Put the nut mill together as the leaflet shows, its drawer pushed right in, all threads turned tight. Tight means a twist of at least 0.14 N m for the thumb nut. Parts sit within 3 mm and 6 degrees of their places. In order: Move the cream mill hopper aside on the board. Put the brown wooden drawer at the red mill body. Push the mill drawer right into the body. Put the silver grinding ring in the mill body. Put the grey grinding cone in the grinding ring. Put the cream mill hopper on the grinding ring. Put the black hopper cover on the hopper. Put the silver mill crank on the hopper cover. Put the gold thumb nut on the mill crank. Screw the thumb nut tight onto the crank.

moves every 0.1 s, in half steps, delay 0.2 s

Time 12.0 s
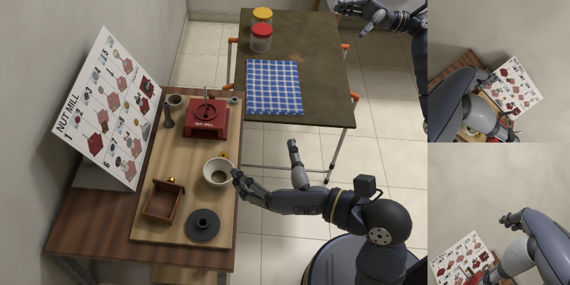C552 R601650480411510456456466583096t515488623i521606624m504606625r487607622l472604602e672706422 L520632341464509593588471537096t515512623i521394624m504394625r487393622l472396602e575692270

hold
B502500506
B508500520
R496500499 L498502498 B515501538
L494504497 B521501551
B524501557
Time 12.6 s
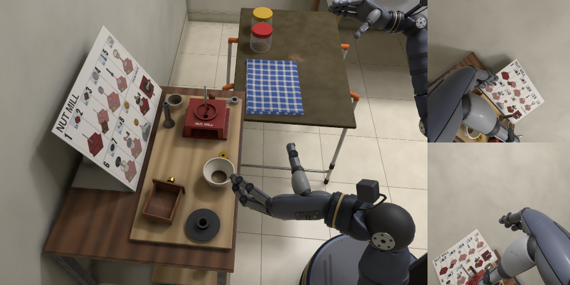C552 R594650478412510453453466581096t515488623i521606624m504606625r487607622l472604602e669706422 L519631337460509591587472541096t515512623i521394624m504394625r487393622l472396602e576691269

L498500496 B524501557
B520501550
B514501535
L504498503 B507500517
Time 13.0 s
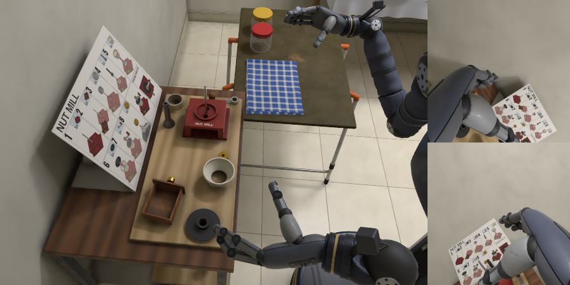C552 R560651466422510439439466572096t515488623i521606624m504606625r487607622l472604602e645706425 L510632314445509583579471555096t515512623i521394624m504394625r487393622l472396602e579692257

R506500503
hold
hold
hold
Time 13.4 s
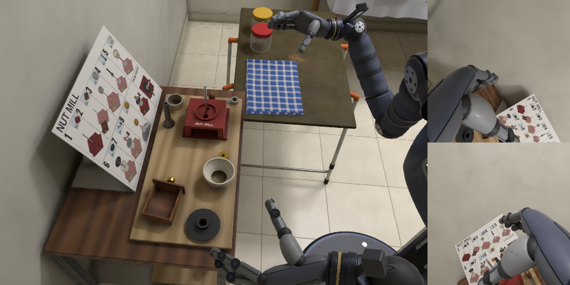C552 R552651462425510435436466569096t515488623i521606624m504606625r487607622l472604602e635706424 L509632308442509581576471558096t515512623i521394624m504394625r487393622l472396602e580691253

hold
hold
hold
hold
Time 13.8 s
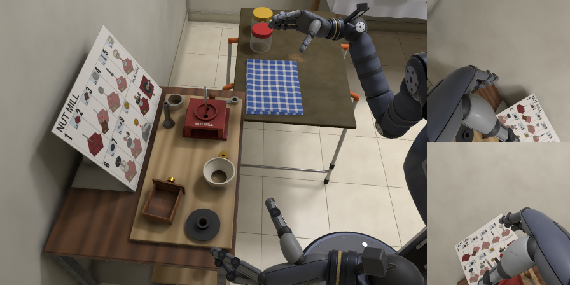C552 R552651462425510435436466569096t515488623i521606624m504606625r487607622l472604602e636706424 L509632308442509581576471558096t515512623i521394624m504394625r487393622l472396602e580691253

Ri499500500m500496500
Ri497500500m500476497r500484501l500495502
Ri496500500m501450480r500456492l502471507
Ri495500500m502446456r502438465l506442491
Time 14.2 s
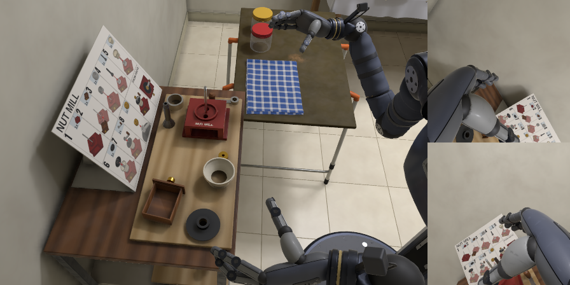C552 R552651462425510435436466569096t515488623i521606624m504603625r487606622l472604602e636706424 L509632308442509581576471558096t515512623i521394624m504394625r487393622l472396602e580691253

Rm502467457r503454448l507442463
Rm501488475l505469455
Rl501494468
Rm500499495
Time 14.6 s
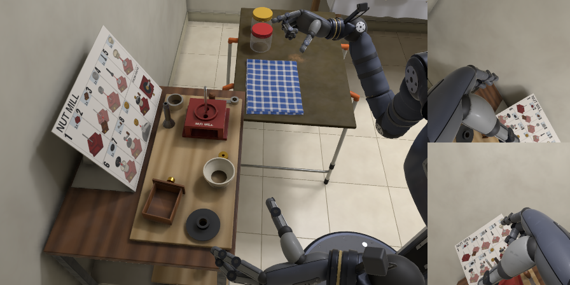C552 R552651462425510435436466569072t515488623i515605624m506545581r490540579l479539581e636706424 L509632308442509581576471558096t515512623i521394624m504394625r487393622l472396602e580691253

Rr500500496l500500495
hold
hold
R493504491501500496500
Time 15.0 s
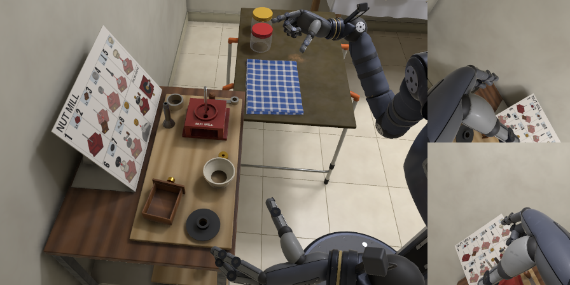C552 R552651462425510435436466569072t515488623i515605624m506544575r490540568l479539560e636706424 L509632308442509581576471558096t515512623i521394624m504394625r487393622l472396602e580692253

R485510478503498492500
R472518457506496487500
R460526441512496480500
R452530428513496476500
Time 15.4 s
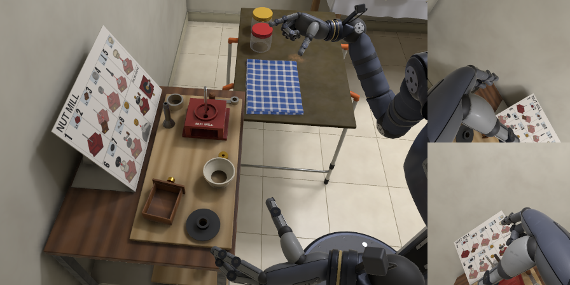C552 R549652459426515435434467568072t515488623i515605624m506544574r490540567l478539559e636706424 L509632308442509581576471558096t515512623i521394624m504394625r487393622l472396602e580691253

R448532422515494474500
R445532418515494474500
R443534419517494474500e480496521
R443534419517494474500e467496522
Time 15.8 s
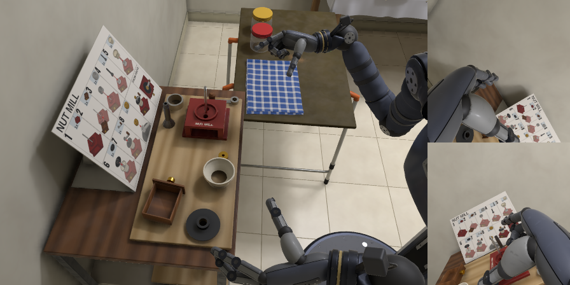C552 R539660443433534434426474562072t515488623i515605624m506544574r490540567l478539559e638705425 L509632308442509581576471558096t515512623i521394624m504394625r487393622l472396602e580691253

R443534417519494475500e455496528
R445534416519494475500e445496529
R445536418519494473500e431494527
R443538421521494473500
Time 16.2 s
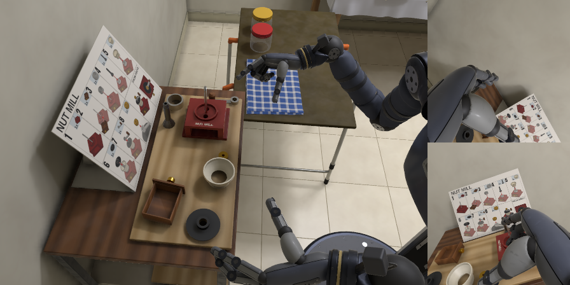C552 R526669424445555437419481555072t515488623i515605624m506544574r490540567l478539559e632704430 L509632308441509581576471558096t515512623i521394624m504394625r487393622l472396602e580692253

R443540421521494475500
R445544420523494475500
R450550422525494475500
R452554428525494475500
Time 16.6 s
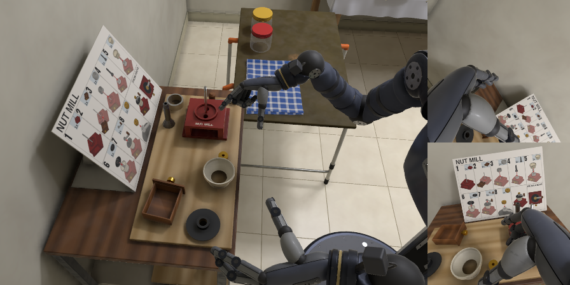C552 R515678407460573445413490549072t515488623i515605624m506544574r490540567l478539559e615702435 L509632308441509581576471558096t515512623i521394624m504394625r487393622l472396602e580691253

R457558435525494475500
R467560446520494481500
R476560459513496488500
R486546474
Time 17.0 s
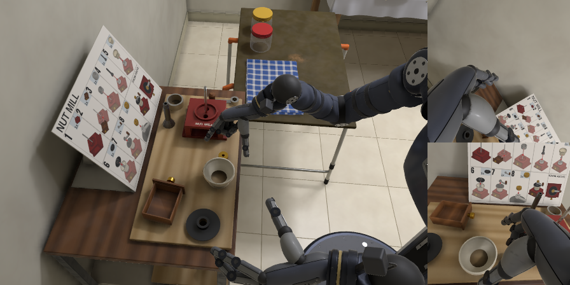C552 R505691392478588459410498544072t515488623i515605624m506544574r490540567l478539559e596700432 L509632308441509581576471558096t515512623i521394624m504394625r487393622l472396602e580691253

R494530487
R499514496500500500500
R500504500
R500500500
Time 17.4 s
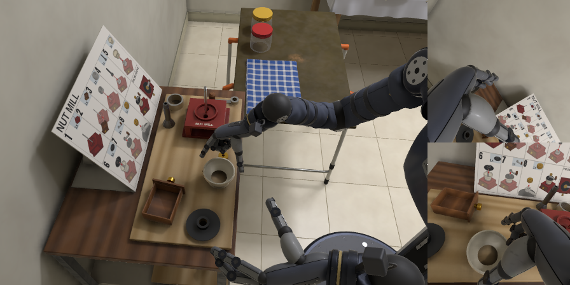C552 R502700387482591462410500543072t515488623i515605624m506544574r490540567l478539559e593701428 L509632308442509581576471558096t515512623i521394624m504394625r487393622l472396602e580691253

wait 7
R498506498
R495514495
R495524493
R495530493t500504501i500491502
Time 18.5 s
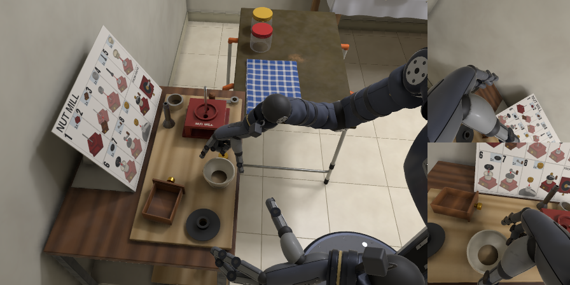C552 R502701387482591462410500543072t515488623i515605624m506544574r490540567l478539559e594701428 L509632308442509581576471558096t515512623i521394624m504394625r487393622l472396602e580692253

R495528495t500512502i500490502
R498522496t500508501i500491501
R499512496t500505500i500495500
Rt500502501i500496501r500501499
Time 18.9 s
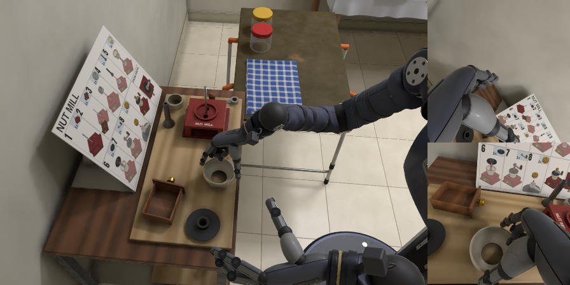C552 R501707386482591462410500543063t515493624i515598625m506544574r490540567l478539559e596702426 L509632308442509581576471558096t515512623i521394624m504394625r487393622l472396602e580692253

Rt500507502i500492502m500500497r500500497l501501498
Rt500509502i500491502
Rm500500497r500500497l501501497
Rm500500497r500500497
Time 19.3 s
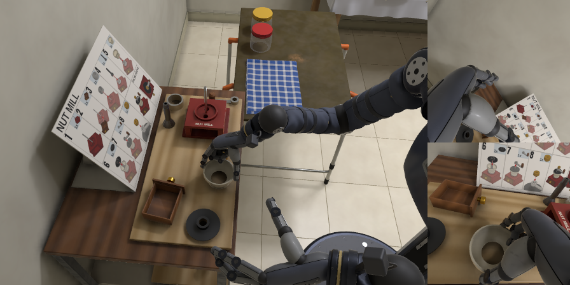C552 R501708385482591462410500543061t515495625i515596625m506544574r490540566l479539559e596703426 L509632308442509581576471558096t515512623i521394624m504394625r487393622l472396602e580692253

Rm500500497r500500497l500500498
Rm500500497r500500497l500500498
R500500500
R501492496m500500497r500500497l500501498
R502484488
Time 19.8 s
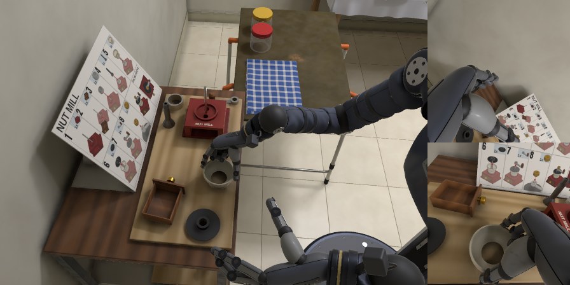C552 R501708385481591462410499543060t515495625i515596626m506544568r490540561l479540555e596703426 L509632308442509581576471558096t515512623i521394624m504394625r487393622l472396602e580692253

R504478467i501491501m500500497r500501497l500501498
R508480451
R509492448m500501498l500501498
R507506457r499501499
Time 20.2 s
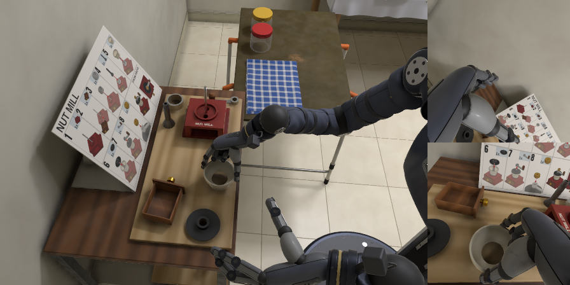C552 R501705382482591462410500543060t515495625i515596626m506544565r490540558l479541553e594703424 L509632308442509581576471558096t515512623i521394624m504394625r487393622l472396602e580692253

R505514477
R503516494
R502516500i500491501m500500499r500502499
R500514500
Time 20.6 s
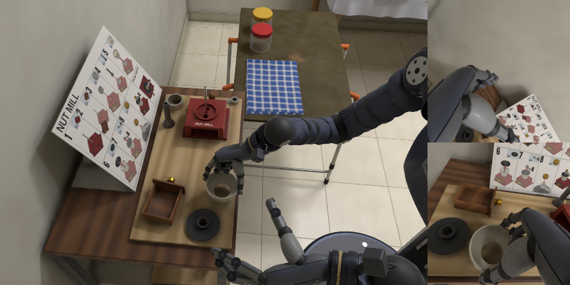C552 R503706373481591462410499543060t515495625i515596626m506545563r490541556l478542551e593704418 L509632308442509581576471558096t515512623i521394624m504394625r487393622l472396602e580692253

hold
hold
hold
Rt500507501i500494501
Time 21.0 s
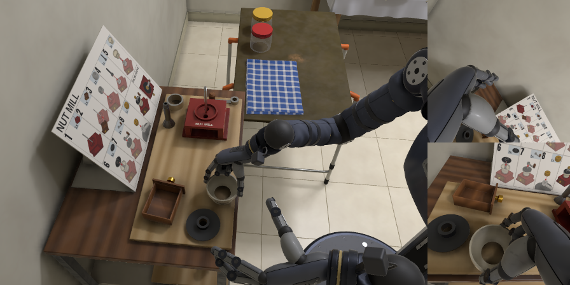C552 R503708373481590462410500543060t515495625i515596625m506545563r490543556l478542551e594705418 L509632308442509581576471558096t515512623i521394624m504394625r487393622l472396602e580691253

Rt500502500i500498500
Rt500499500i500501500
Rt500498500i500502500
Rt500497500i500503501
Rt500497499i500504500
Rt500496499i500507499m500499505r500498504l500498504
R500498502m500499506l500499503
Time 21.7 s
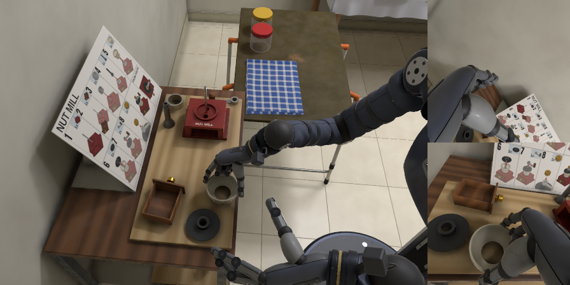C552 R503708373482591462410500543065t515492624i515599625m506545563r490543556l478542551e594705418 L509632308442509581576471558096t515512623i521394624m504394625r487393622l472396602e580692253

R501488504m500500506r500498507l501498506
R503476506m500500506l500500503
R505460509t500499500m500500505r500500504l500500503
R506448511m500500504r500500502l500500502
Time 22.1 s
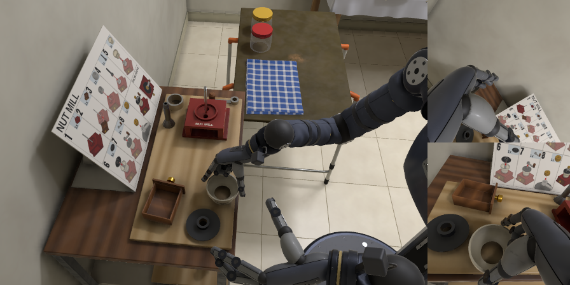C552 R503707373482591462410500543070t515489623i515604624m506544568r490541560l478540555e594705419 L509632308442509581576471558096t515512623i521394624m504394625r487393622l472396602e580692253

R504456512m500500502r500500502
R503472508r500500502e483490510
R502486504l501500501
hold
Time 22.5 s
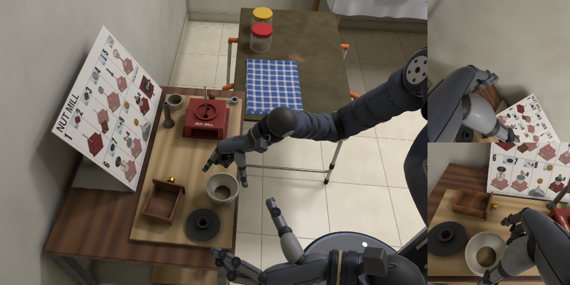C552 R504698376481591462410499543071t515488623i515604624m506544574r490540565l478540558e590703419 L509632308442509581576471558096t515512623i521394624m504394625r487393622l472396602e580692253

Rl500499501
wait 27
Ri501502500m500500506
Ri504502500m499504524
Ri507501500m499528543
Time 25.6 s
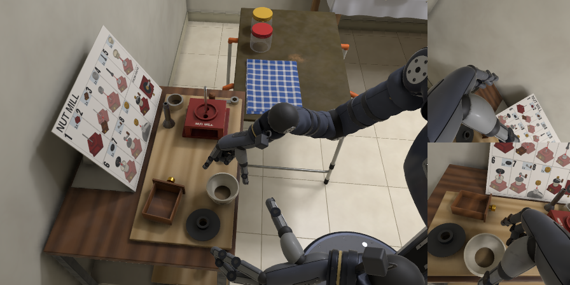C552 R504696376482591462410500543071t515488623i515604624m506544574r490541566l478539560e589702421 L509632308442509581576471558096t515512623i521394624m504394625r487393622l472396602e580692253

Ri507500500m500551543
Ri504500500m501556524
Rm501533506
Rm501516499
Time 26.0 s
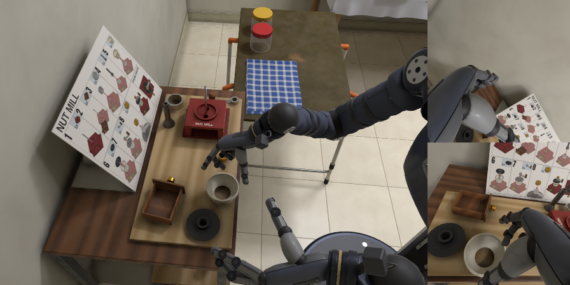C552 R504696376482591462410500543085t515488623i522605624m505569619r490541566l478539560e589702421 L509632308442509581576471558096t515512623i521394624m504394625r487393622l472396602e580692253

hold
hold
hold
hold
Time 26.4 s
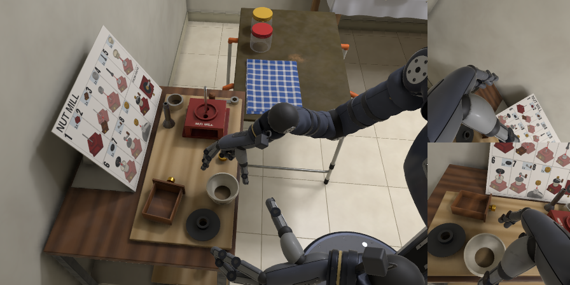C552 R504696376482591462410500543096t515488623i523606624m506605625r490541566l478539560e589702421 L509632308442509581576471558096t515512623i521394624m504394625r487393622l472396602e580692253

R498498500500496500500t500513501i500487501m500491500
R496498501502490498500t500516501i500484501m500487500
R490498501504482498500t500514501i500486501m500487501
R486500502506476497500t500512500i500487500m500487500
R482498500508470499500t500514500i500488500m500488500
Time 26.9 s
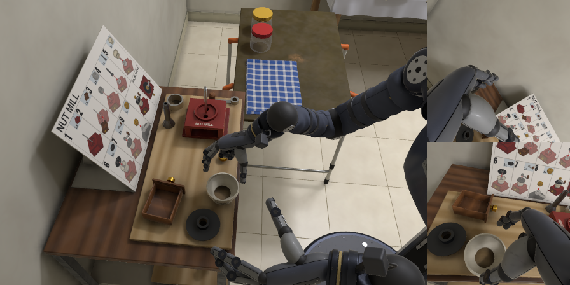C552 R504696376484591462408500539082t515499624i523594625m506598625r490541566l478539560e588702421 L509632308442509581576471558096t515512623i521394624m504394625r487393622l472396602e580692253

R478498501508468499500i500490500m500488500
R476498501508466499500t500504500m500495500
R474498501508464499500t500502500m500495500
R472498502508464499500t500502500i500498500m500499500
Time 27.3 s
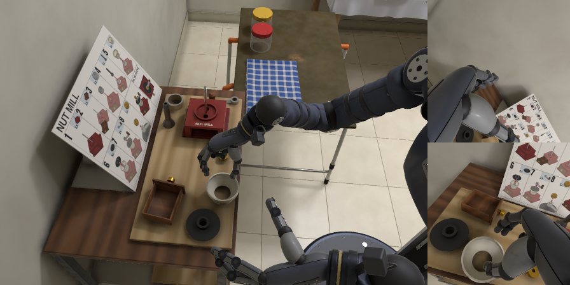C552 R501696376493593464402500519052t515514624i523579625m506582625r490541566l478539560e584698425 L509632308442509581576471558096t515512623i521394624m504394625r487393622l472396602e580692253

R470498500508466501500t500501500i501500500m500498500
R468498500508466503500t500503500i500498500m500498500
R468500500508466503500t499500500i500501500m500499500
R468500502508466503500
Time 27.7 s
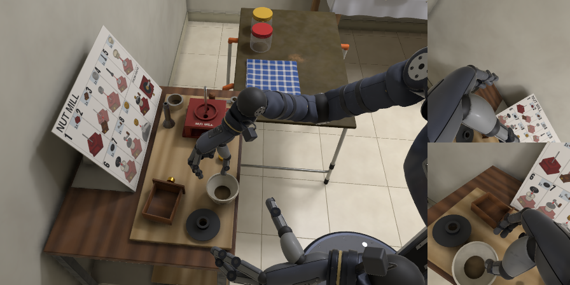C552 R495696376503595470400500492046t515516624i524576626m506579625r490541566l478539560e577692428 L509632308442509581576471558096t515512623i521394624m504394625r487393622l472396602e580692253

R468500502508466503500t500499500
R466500500508466503500
R466500500506466503500
R468500500507466505500
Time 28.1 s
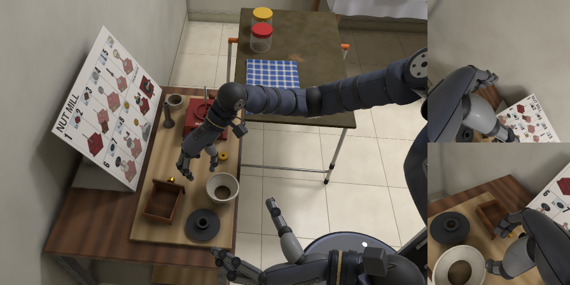C552 R488696377508597478406500466046t515517624i524577626m506577625r490541566l478539560e570686429 L509632308442509581576471558096t515512623i521394624m504394625r487393622l472396602e580692253

R468502500507464505500
R468502500507464507500
R470504500507466507500
R472504500507466507500
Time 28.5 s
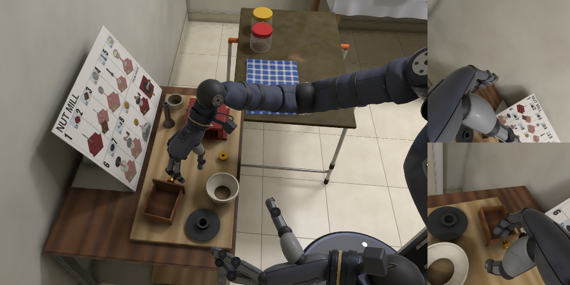C552 R480697377510598486419500442046t515516624i524577626m506577625r490541566l478539560e562679426 L509632308441509581576471558096t515512623i521394624m504394625r487393622l472396602e580692253

R472504502507466507500
R474506501505466507500
R476506501505466507500
R480508501505466507500
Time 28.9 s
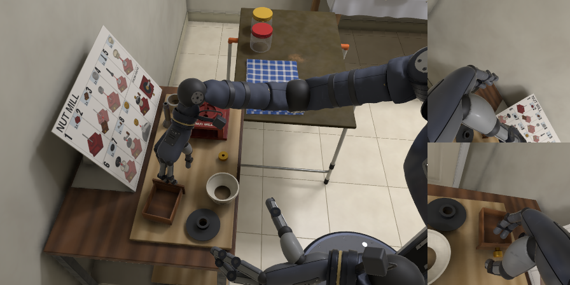C552 R473698378508599494437500422046t515516624i524577626m506577625r490541566l478539560e555673422 L509632308441509581576471558096t515512623i521394624m504394625r487393622l472396602e580692253

R482508500503466508500
R484510500503468508500
R486512500503474508500
R490514501501484506500
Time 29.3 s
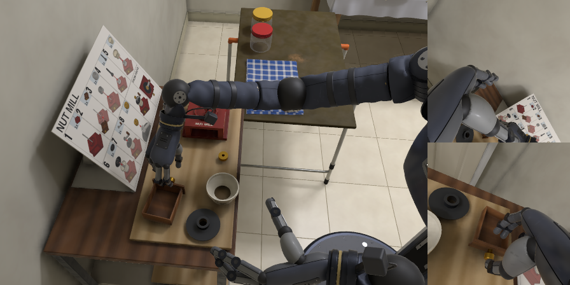C552 R469699378504600498459500409046t515516624i524577626m506577625r490541566l478539560e549666417 L509632308441509581576471558096t515512623i521394624m504394625r487393622l472396602e580692253

R494516501500492502500
R498510500
hold
hold
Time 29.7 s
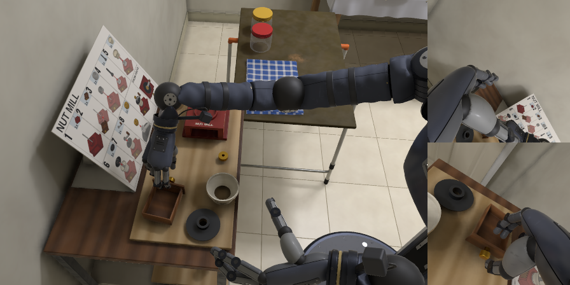C552 R466703378500600499473500404046t515516624i524577626m506577625r490541566l478539560e546662413 L509632308442509581576471558096t515512623i521394624m504394625r487393622l472396602e580692253

R500510502
R498520502
R498528500
R500532498t500504500i500496500m500496500
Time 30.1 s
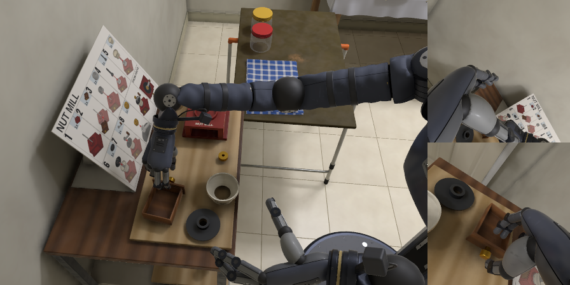C552 R466704378500600500473500404046t515516624i524577626m506577625r490541566l478539560e546662413 L509632308442509581576471558096t515512623i521394624m504394625r487393622l472396602e580692253

R502530500t500512500i500488500m500488500
R500522500t500512500i500488500m500488500
R500510500t500505500i500495500m500496500
R500502500t501504499i500499499m500499499r500500499l501500499
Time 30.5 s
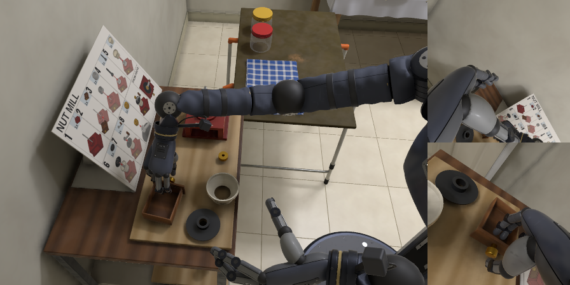C552 R466710378500600500473500404037t515521625i524573626m506573625r490541566l478539560e547663412 L509632308442509581576471558096t515512623i521394624m504394625r487393622l472396602e580692253

Rt501512497i499496498m500497498r500500497l501501497
Rt502517495i499493498m500493497
Rr500500497l501500497
Rt501516495i499491498m499491497r500500497l500500498
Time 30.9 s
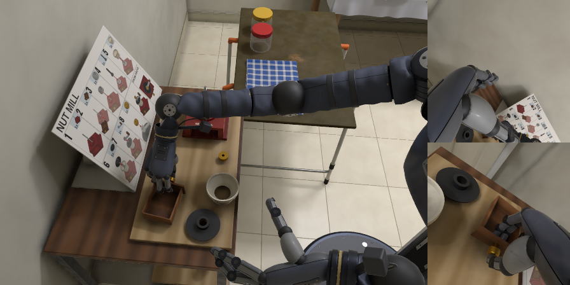C552 R466712378500600500473500404029t515525624i524568625m506569625r490540565l479539558e547663411 L509632308442509581576471558096t515512623i521394624m504394625r487393622l472396602e580692253

Rt501516496i499490498l500500498
Rr500500497l500500498
R500498500i499491498l500501498
R502490502500502502500m500492498r500501497l500501498
